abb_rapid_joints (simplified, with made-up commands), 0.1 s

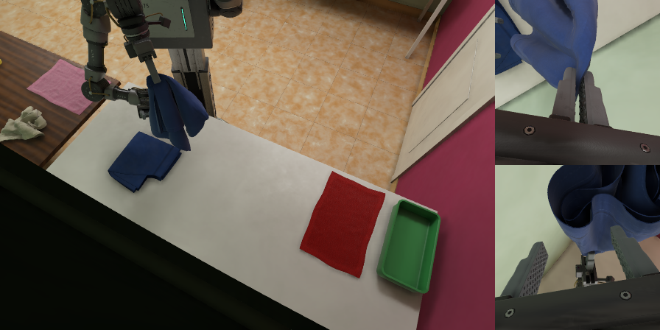R joints 27 24 -88 109 66 12 2, 479 -45 389, 72 39 57, -32 92 -22, 70. L joints 147 -7 -122 77 -74 44 100, 547 47 659, 31 14 -94, 85 39 34, 6. Torso joints 914. Base. Camera 1158 307 1272, -45 2 -89, 2 100 1
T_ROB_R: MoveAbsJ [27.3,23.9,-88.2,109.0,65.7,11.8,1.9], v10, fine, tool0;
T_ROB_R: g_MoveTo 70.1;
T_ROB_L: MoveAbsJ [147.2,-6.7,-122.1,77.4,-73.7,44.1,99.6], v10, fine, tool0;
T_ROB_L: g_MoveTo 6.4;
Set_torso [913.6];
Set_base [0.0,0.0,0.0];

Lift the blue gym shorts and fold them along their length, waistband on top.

T_ROB_R: MoveAbsJ [29.6,26.1,-88.1,108.7,62.4,12.6,8.7], v100, fine, tool0;
T_ROB_L: MoveAbsJ [147.3,-6.7,-122.0,77.5,-73.8,44.1,99.7], v10, fine, tool0;
T_ROB_L: g_MoveTo 5.4;
